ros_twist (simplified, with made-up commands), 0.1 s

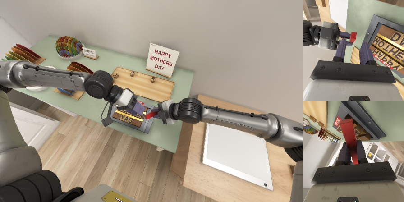R 399 67 104, -1 71 -70, -63 -55 -55, 19. L 355 137 165, 0 -71 -71, -1 71 -71, 36. Camera 220 23 562, 44 17 -88, 36 -93 0

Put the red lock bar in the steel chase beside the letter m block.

right_twist: {linear: {x: 0.003, y: -0.007, z: 0.004}, angular: {x: 0.00, y: -1.36, z: 1.35}}
right_gripper: {position: 0.010}
left_twist: {linear: {x: -0.002, y: -0.060, z: -0.060}, angular: {x: 0.00, y: 0.00, z: 0.00}}
left_gripper: {position: 0.036}
